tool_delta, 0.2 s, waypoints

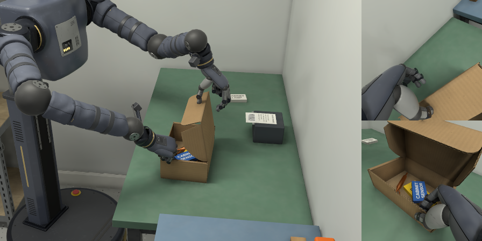R -40 927 1344, -4 91 41, 99 -1 12, 0, tips 17 40 124, 20 53 125, 7 50 125, -10 44 57, -24 41 52. L 114 764 1417, -21 98 4, -96 -21 19, 51, tips 14 -9 124, 24 -75 125, 6 -74 124, -10 -41 64, -21 -40 57. Base. Camera 1785, 1 50 86, 100 -2 0

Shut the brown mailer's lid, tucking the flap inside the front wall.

R500497503501502501500t502531485i500485493m498486492r500499500l501500499 L500498505501500500485t501493500i500501500m500500500l500500500 B500500500
